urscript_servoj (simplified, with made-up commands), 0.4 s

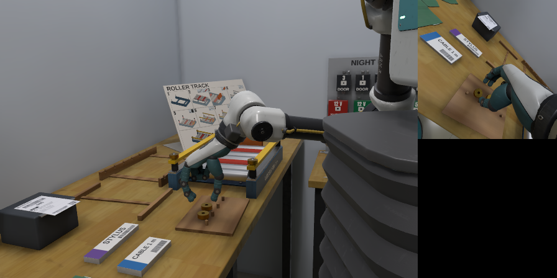R joints -20 28 124 9 -67 29, 351 -334 67, 1 0 -100, 98 -19 1, 36, tips 15 21 124, 24 72 125, 7 72 125, -10 40 66, -22 40 59. Torso joints 409. Base. Camera 309 451 380, 3 -97 -22, -100 -2 -4
servoj([-0.3523, 0.4858, 2.1707, 0.1552, -1.1684, 0.5016])
rq_move(159)
set_thumb([0.015, 0.021, 0.124])
set_index([0.024, 0.072, 0.125])
set_middle([0.007, 0.072, 0.125])
set_ring([-0.010, 0.040, 0.066])
set_little([-0.022, 0.040, 0.059])
set_torso([0.409])
set_base([0.000, 0.000, 0.0000])

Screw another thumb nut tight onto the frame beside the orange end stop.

servoj([-0.3530, 0.4369, 2.0931, 0.1311, -1.0948, 0.4613])
set_thumb([0.014, 0.021, 0.124])
set_little([-0.021, 0.039, 0.059])
set_base([0.000, 0.000, -0.0001])
